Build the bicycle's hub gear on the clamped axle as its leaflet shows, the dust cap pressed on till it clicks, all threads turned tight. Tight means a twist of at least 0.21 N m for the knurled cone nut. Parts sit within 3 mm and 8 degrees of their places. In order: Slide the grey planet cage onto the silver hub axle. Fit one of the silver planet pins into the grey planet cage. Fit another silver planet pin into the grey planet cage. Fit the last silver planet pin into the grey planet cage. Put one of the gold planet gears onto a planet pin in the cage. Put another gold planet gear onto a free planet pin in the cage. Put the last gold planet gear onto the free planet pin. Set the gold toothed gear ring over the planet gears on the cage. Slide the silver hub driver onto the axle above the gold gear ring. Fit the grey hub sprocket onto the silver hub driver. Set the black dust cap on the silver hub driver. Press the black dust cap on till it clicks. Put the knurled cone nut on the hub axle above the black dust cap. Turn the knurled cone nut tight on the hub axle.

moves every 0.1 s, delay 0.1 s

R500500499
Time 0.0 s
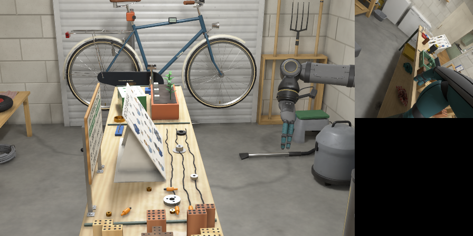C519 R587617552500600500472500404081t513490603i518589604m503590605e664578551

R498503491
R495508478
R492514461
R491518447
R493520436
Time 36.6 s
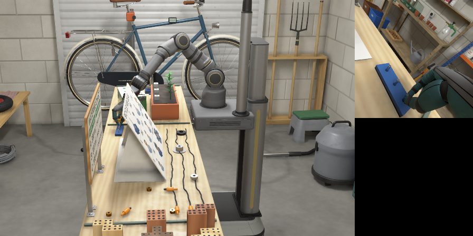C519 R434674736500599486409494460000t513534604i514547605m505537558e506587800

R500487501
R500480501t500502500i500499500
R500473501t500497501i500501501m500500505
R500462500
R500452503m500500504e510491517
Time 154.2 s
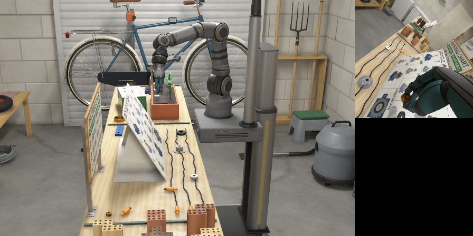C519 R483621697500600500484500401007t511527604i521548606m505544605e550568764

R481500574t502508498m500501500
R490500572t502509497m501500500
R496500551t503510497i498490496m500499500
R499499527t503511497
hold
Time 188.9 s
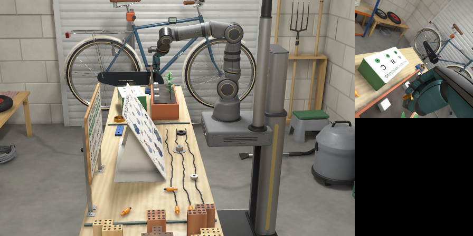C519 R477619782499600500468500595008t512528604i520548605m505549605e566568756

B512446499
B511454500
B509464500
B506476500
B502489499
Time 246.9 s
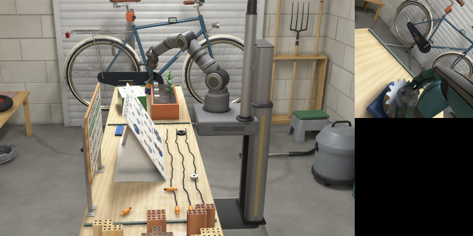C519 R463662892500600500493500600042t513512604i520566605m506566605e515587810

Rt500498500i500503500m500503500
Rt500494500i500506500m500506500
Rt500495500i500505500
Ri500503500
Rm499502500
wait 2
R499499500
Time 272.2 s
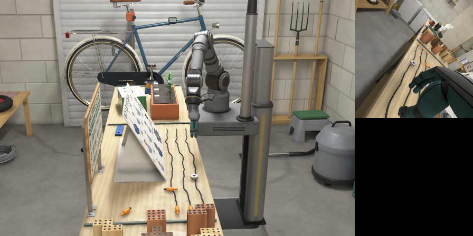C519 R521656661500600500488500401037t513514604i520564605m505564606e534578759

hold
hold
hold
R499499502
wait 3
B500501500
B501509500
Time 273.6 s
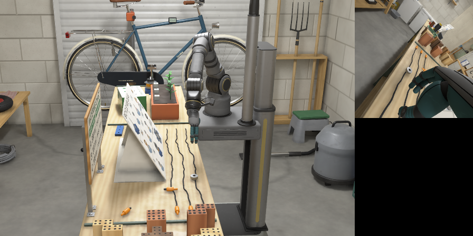C519 R521656644500600500488500401037t513514604i520564605m505564606e533578744

B504537501
B502521501
hold
hold
hold
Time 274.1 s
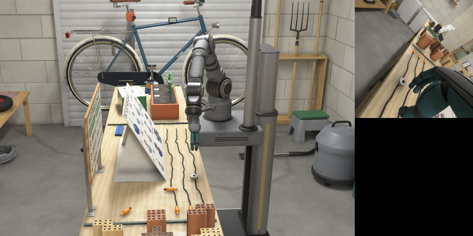C519 R520656631500600500489500401037t513514604i520564605m505564606e533578728

hold
hold
hold
hold
R497504491
R494510481
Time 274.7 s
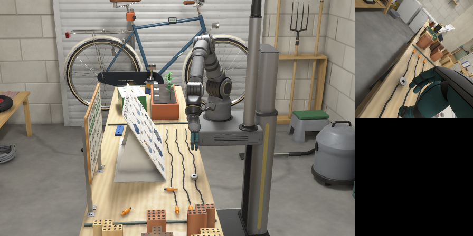C519 R520656631500600500489500401037t513514604i520564605m505564606e533578728

R492517469
R490520462
R490521460
R490520462
R491517469
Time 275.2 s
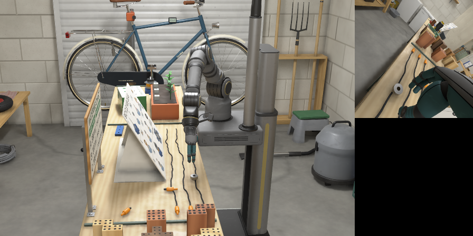C519 R517664616500600501489501401037t513514604i520564605m505564606e529587716

R493513476
R495508486
hold
R499500499
hold
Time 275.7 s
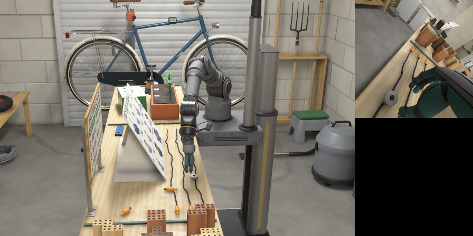C519 R515669608500600501489501401037t513514604i520564605m505564606e527597708

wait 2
R506506502
R512513503
R514517503
R510517503
R505516502
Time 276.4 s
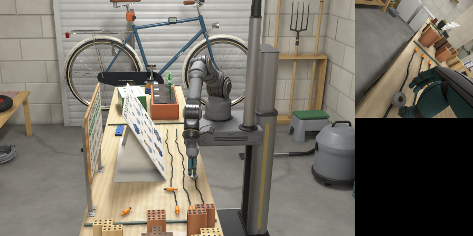C519 R518673608500600500489500401037t513514604i520564605m505564606e529597707

R502514502
R500509501
hold
R499501501
hold
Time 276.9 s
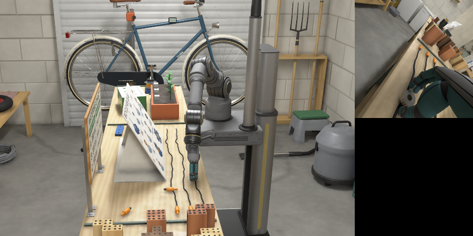C519 R519677609500600500489500401037t513514604i520564605m505564606e529599706

hold
Rt500505500i500495500m500494500
hold
Rt500505500i500495500m500494500
Rt500504500i500495500m500494499
Rt500504500i500495500m500494500
Rt500504500i500495500m500494500
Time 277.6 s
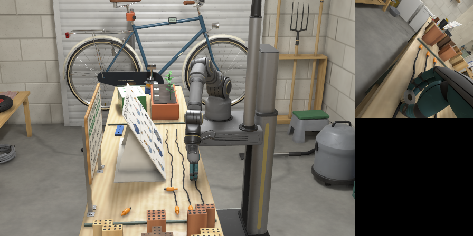C519 R519678609500600500489500401026t513520604i520559605m505557606e529599706

Rt500501500i500499500m500499500
Rt500509498i500497499m500497498
Rt501517495i499493498m500493496
Rt502522493i499490497m500490496
R500495501m500490496
R500489501t502521493i498489496m500489495
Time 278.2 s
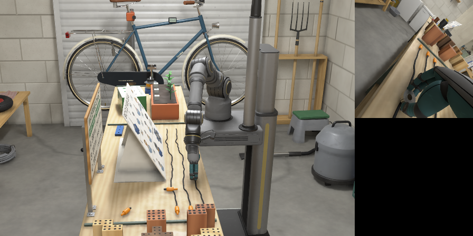C519 R519678609500600500489500401021t513522604i520556605m505555605e529599706

R501483506
R502480514i498489497
R505478527
R509477541
R512475554
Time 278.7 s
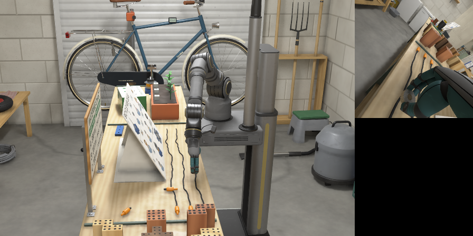C519 R520671613500600500489500401021t513522604i520555605m506555605e530593710

R514473563
R514473565
R514475562
R511479553
R509483542
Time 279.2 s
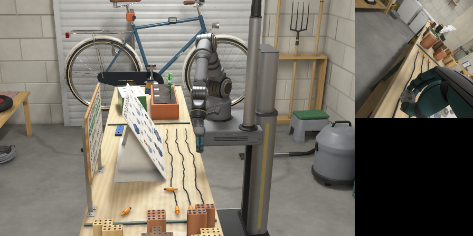C519 R526660637500600499488499401021t513522604i520555605m506555605e536575731

R506489529
hold
hold
hold
R499499501
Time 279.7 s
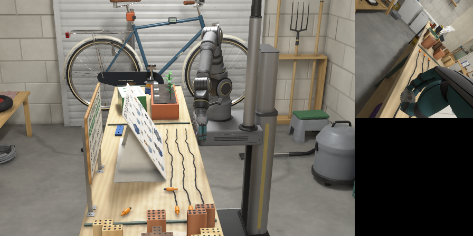C519 R529656649500600500489500401021t513522604i520555605m506555605e542570742

hold
B499496500
B495486500
B490472500
B486459500
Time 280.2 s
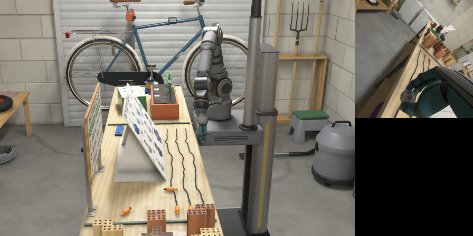C519 R529656652500600501489501401021t513522604i520555605m506555605e543570744

B483449500
B481445499
B481445499
B483450500
B486460500
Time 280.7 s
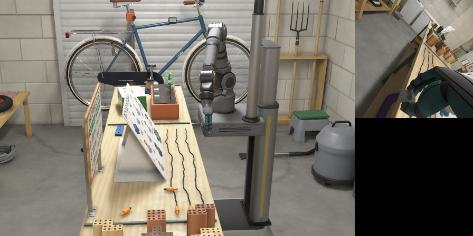C519 R537656680500600500489500401021t513522604i520555605m506555605e550570770

B491473500
B496487500
B502491500
B507482500
B513467500
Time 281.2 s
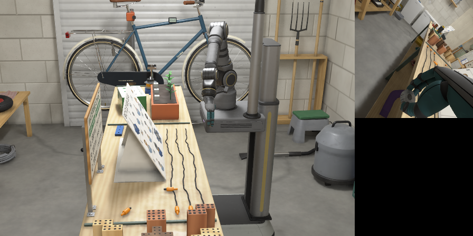C519 R539656691500600501489501401021t513522604i520555605m506555605e553570784

B517454501
B520447501
Rt503521493m499489496 B521445500
B520448500
B517455500
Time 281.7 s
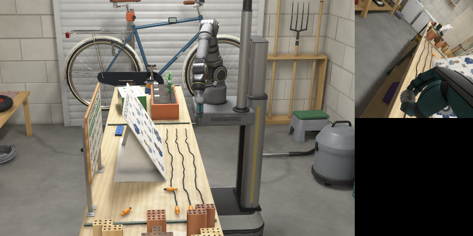C519 R528656716500600500489500401021t514522604i520555605m505555605e543570807

B513466500
B507480500
hold
hold
hold
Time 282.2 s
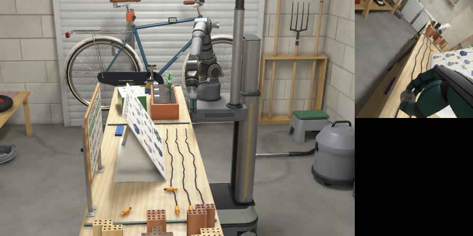C519 R523656729500600500489500401021t514522604i520555605m505554605e536570822

hold
hold
hold
hold
R499485501
R498470502
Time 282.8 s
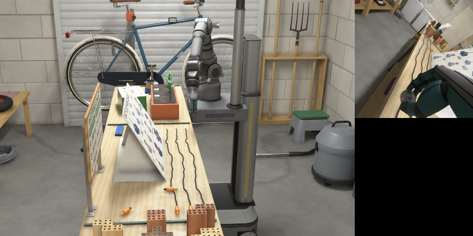C519 R523656728500600500489501401021t514522604i520555605m505554605e536570821

R489454506
R478449511
R460457520t500521493
R445471528
R436485536
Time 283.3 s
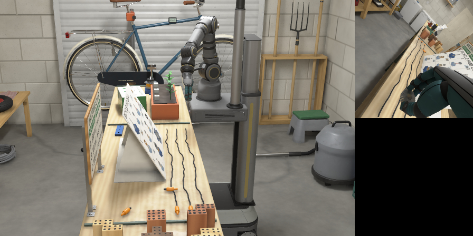C519 R514638732500600500489500401021t514522604i520555605m505554605e543568827

R434493541
R438498549
R443500555
R450500562
R455500565
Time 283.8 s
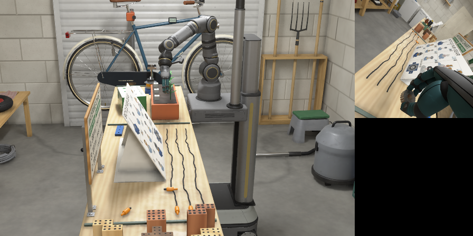C519 R488636752500600500489500401021t513522604i520555605m505555605e542568830

R459499568
R461499569
R464500570
R468500572
R475500574
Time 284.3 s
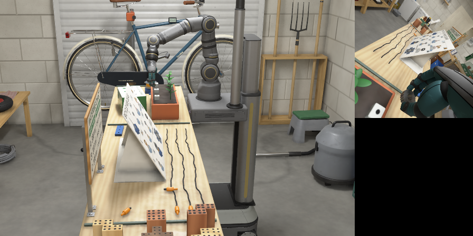C519 R471636781500600500489500401021t513522604i520555605m505555605e542568832

R483500576
R494500577
R502500578
R510499578
R513500578
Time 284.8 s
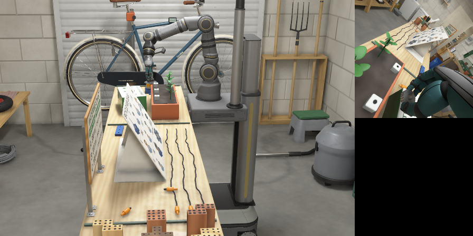C519 R466636814500600500489500401021t513522604i520555605m505555605e541568836

R513500577500500499500
R510500577
R505500578
R499500578
R491500578
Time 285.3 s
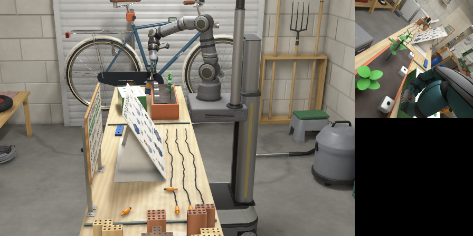C519 R471636847500600499489499401021t513522604i520555605m505555605e539568840

R485500577
R480501576
R478505573
R479515563
R483526549
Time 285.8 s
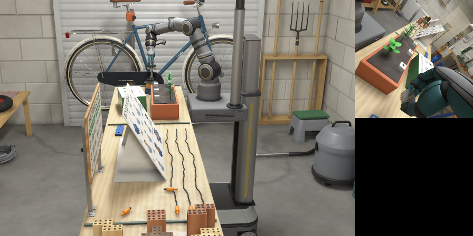C519 R464636880501600499489499401021t513522604i520555605m505555605e522575853

R489532529
R494531513
R497521503
hold
hold
